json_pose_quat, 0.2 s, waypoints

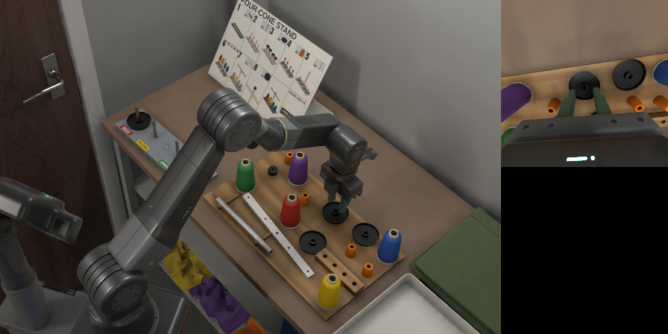R 514 -416 60, 0 0 -100, -60 -80 0, 33. Base. Camera -595 -490 1469, 63 18 -76, 28 -96 1
{"arm": {"position": [0.514, -0.416, 0.060], "rotation": [0.001, 0.949, -0.316, 0.000], "gripper": 0.033}, "base": [0.000, 0.000, 0.000]}

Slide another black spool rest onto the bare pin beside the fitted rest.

{"arm": {"position": [0.514, -0.416, 0.049]}}
